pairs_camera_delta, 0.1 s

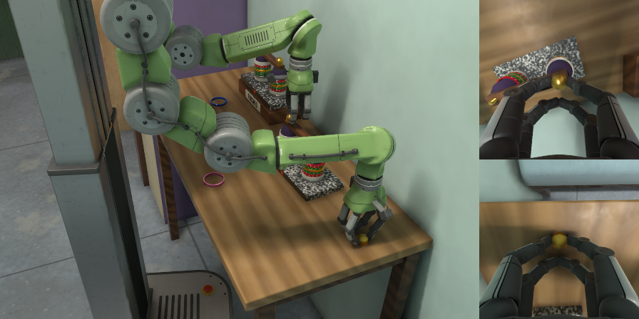R 286 175 1133, 2 82 58, -92 23 -30, 18, tips 18 -16 147, 18 18 147, -18 5 142, -18 -6 143. L 162 -122 1331, 1 82 57, -7 -57 82, 18, tips 18 17 146, 18 -17 146, -18 -5 142, -18 5 142. Base. Camera 1617, -2 -82 -58

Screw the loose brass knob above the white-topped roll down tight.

R: position x=+0 y=+0 z=+0 rotation rx=+0.1 ry=+0.0 rz=+0.0 grip=-15 thumb thumb_x=+0 thumb_y=+18 thumb_z=-8 index index_x=+0 index_y=-26 index_z=-12 middle middle_x=+0 middle_y=-12 middle_z=-6 ring ring_x=+0 ring_y=+13 ring_z=-6 | L: position x=-3 y=+5 z=-8 rotation rx=+0.5 ry=+23.9 rz=+16.4 grip=-15 thumb thumb_x=+0 thumb_y=-25 thumb_z=-12 index index_x=+0 index_y=+36 index_z=-20 middle middle_x=+0 middle_y=+23 middle_z=-14 ring ring_x=+0 ring_y=-22 ring_z=-13 | base forward=+0 left=+0 turn_left=+0.0
